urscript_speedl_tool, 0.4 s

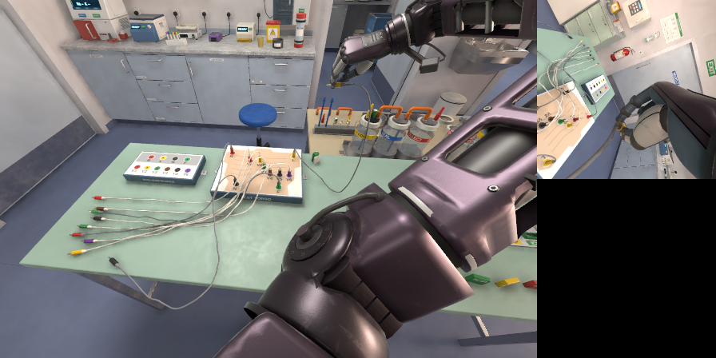R 160 190 476, -27 88 38, -96 -24 -12, 0, tips 6 34 102, 19 47 104, 6 38 53, -8 36 47, -18 35 43. Base. Head -56 48. Camera 1412, 0 74 67, 100 0 0

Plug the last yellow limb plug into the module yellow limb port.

speedl(in_tool([0.000, 0.000, 0.000, 0.00, 0.00, 0.00]), a=5)
rq_move(255)
set_thumb([-0.002, -0.028, 0.013])
set_index([-0.004, 0.022, 0.011])
set_middle([0.000, 0.000, 0.000])
set_ring([0.000, 0.000, 0.000])
set_little([0.000, 0.000, 0.000])
set_base([0.000, 0.000, 0.000])
set_head([0.00, 0.00])
